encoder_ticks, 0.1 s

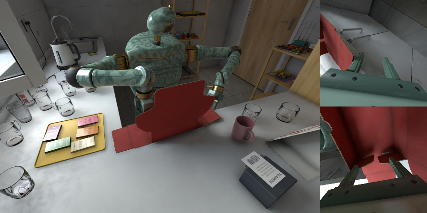R joints 123 43 -93 109 -116 115 -64, 522 -181 889, 0 -1 -100, 100 3 0, 89. L joints 114 80 -112 135 -116 51 -120, 465 234 773, 32 -46 -83, -20 82 -53, 54. Torso joints 142. Base. Camera 1051 -296 1369, -75 26 -61, 34 94 -1
3447,2533,994,3284,723,3352,1323,89,3345,2955,779,3581,732,2630,685,54,142,0,0,2048

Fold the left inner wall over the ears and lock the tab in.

3436,2534,991,3284,720,3343,1326,90,3427,2943,792,3604,772,2697,691,55,140,0,0,2048
